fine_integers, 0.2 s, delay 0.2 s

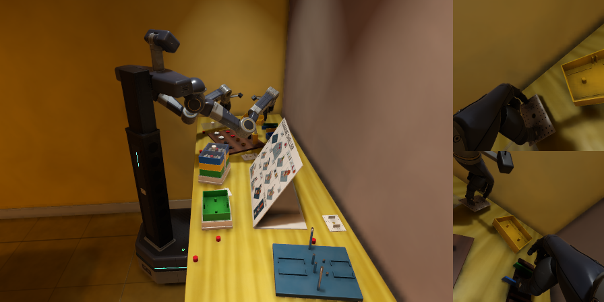R 623 -276 99, 8 11 -99, 75 65 13, 36, tips 15 12 124, 15 82 125, 6 44 74, -10 40 66, -21 39 60. L 576 7 52, -1 0 -100, -75 -67 1, 34, tips 15 -13 124, 15 -78 125, 6 -45 62, -10 -43 56, -22 -42 51. Base. Camera -895 -1320 795, 65 60 -46, 67 -74 -2
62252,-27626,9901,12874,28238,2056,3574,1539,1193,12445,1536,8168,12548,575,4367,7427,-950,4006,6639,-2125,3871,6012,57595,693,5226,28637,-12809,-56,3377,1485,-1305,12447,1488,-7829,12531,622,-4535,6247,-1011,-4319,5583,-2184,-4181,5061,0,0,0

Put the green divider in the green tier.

64173,-28449,9281,12882,28278,1736,1393,1539,2674,12448,1543,6338,12545,573,4365,7416,-951,4011,6631,-2107,3871,5997,57343,2460,7117,26550,-16803,-69,1845,1604,-2580,12328,1602,-6602,12434,625,-4458,6296,-1023,-4345,5564,-2144,-4182,5058,-23,-14,-2
